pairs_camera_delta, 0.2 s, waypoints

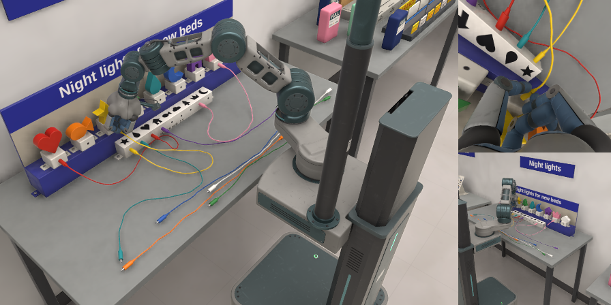R -365 -70 1484, -34 70 63, -61 35 -71, 3, tips 0 -21 156, -16 0 128, 0 1 145, 22 0 96. Base. Camera 1056, 0 -74 -67

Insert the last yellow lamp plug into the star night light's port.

position x=-2 y=-1 z=+2 rotation rx=+0.1 ry=+0.0 rz=+0.2 grip=-3 thumb thumb_x=+0 thumb_y=+14 thumb_z=-8 index index_x=-1 index_y=+0 index_z=-1 middle middle_x=+0 middle_y=-12 middle_z=-9 ring ring_x=+1 ring_y=+0 ring_z=+2 | base forward=+0 left=+0 turn_left=+0.0
